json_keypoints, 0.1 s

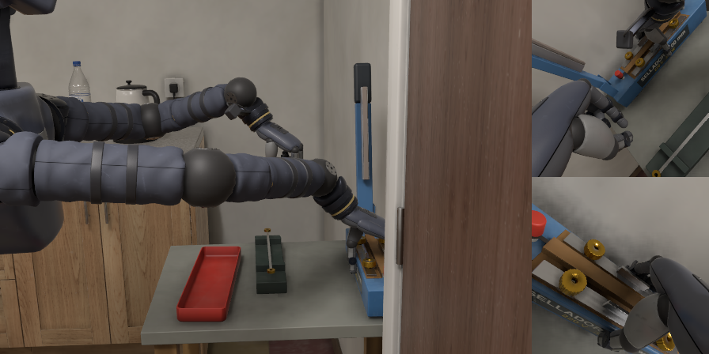R 740 -11 40, 5 -1 -100, 99 -14 5, 81, tips 16 5 125, 21 103 125, 4 98 125, -12 98 121, -28 99 105. L 593 196 170, -1 0 -100, -90 44 1, 0, tips 15 -37 124, 16 -57 126, 6 -44 74, -10 -40 66, -22 -39 60. Base. Camera 374 -1163 525, 13 96 -24, 99 -14 -2
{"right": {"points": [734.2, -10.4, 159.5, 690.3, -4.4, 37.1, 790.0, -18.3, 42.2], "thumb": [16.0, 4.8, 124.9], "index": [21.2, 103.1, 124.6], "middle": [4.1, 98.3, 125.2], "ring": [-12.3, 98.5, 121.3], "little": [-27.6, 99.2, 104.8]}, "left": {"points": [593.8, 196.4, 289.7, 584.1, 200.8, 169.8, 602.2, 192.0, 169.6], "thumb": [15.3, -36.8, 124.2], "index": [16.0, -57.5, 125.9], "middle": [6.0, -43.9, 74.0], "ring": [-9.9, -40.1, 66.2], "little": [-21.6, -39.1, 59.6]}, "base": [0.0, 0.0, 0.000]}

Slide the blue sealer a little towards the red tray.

{"right": {"points": [710.5, -6.4, 159.2, 672.8, -1.0, 37.2, 759.6, -13.5, 41.4], "thumb": [16.2, 31.3, 122.6], "index": [20.1, 86.1, 128.9], "middle": [4.1, 85.2, 125.1], "ring": [-12.4, 93.4, 122.3], "little": [-27.6, 96.5, 106.4]}, "left": {"points": [589.3, 196.0, 292.4, 580.1, 200.5, 172.4, 598.1, 191.7, 172.3], "thumb": [15.3, -36.9, 124.2], "index": [16.1, -57.3, 126.2], "middle": [6.0, -43.9, 74.1], "ring": [-10.0, -40.4, 66.3], "little": [-21.3, -38.6, 60.1]}}
